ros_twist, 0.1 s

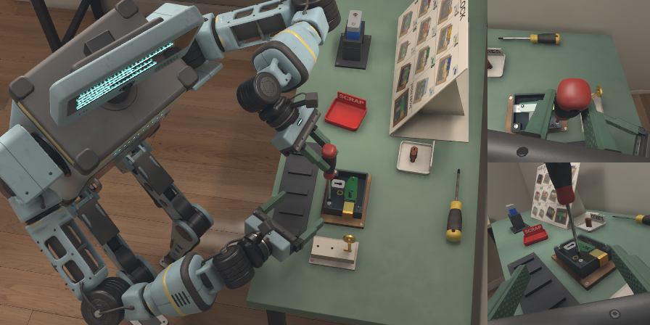R 548 122 941, 2 99 -14, 100 -2 0, 100. L 558 206 1057, 71 19 -68, 26 -97 0, 33. Base. Camera 1153 -528 2355, -45 38 -81, 73 68 -9

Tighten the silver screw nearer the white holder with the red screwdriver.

right_twist: {linear: {x: 0.000, y: 0.000, z: 0.000}, angular: {x: 0.00, y: 0.00, z: 0.00}}
right_gripper: {position: 0.100}
left_twist: {linear: {x: 0.004, y: -0.006, z: -0.028}, angular: {x: -0.01, y: -0.05, z: -0.04}}
left_gripper: {position: 0.000}
cmd_vel: {linear: {x: 0.000, y: 0.000}, angular: {z: 0.00}}
